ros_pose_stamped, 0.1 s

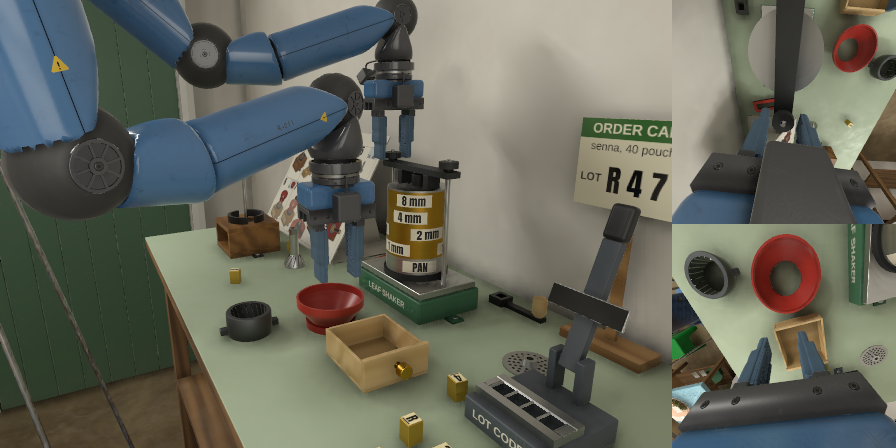R 438 -85 122, 0 -1 -100, 100 -10 0, 38. L 641 80 255, 0 0 -100, -99 13 0, 40. Base. Camera 148 -641 361, 44 85 -27, 88 -47 -2
right_pose: {position: {x: 0.4381, y: -0.0853, z: 0.1224}, orientation: {x: 0.740, y: 0.673, z: -0.002, w: 0.003}}
right_gripper: {position: 0.0383}
left_pose: {position: {x: 0.6406, y: 0.0803, z: 0.2548}, orientation: {x: 0.658, y: -0.753, z: -0.001, w: 0.002}}
left_gripper: {position: 0.0398}
base: {forward: 0.0000, left: 0.0000, turn_left: 0.000}

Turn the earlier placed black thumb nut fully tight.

right_pose: {position: {x: 0.4382, y: -0.0853, z: 0.1224}, orientation: {x: 0.740, y: 0.673, z: -0.002, w: 0.003}}
left_pose: {position: {x: 0.6415, y: 0.0783, z: 0.2732}, orientation: {x: 0.668, y: -0.744, z: -0.001, w: 0.002}}
left_gripper: {position: 0.0438}
base: {forward: -0.0002, left: 0.0000, turn_left: 0.000}
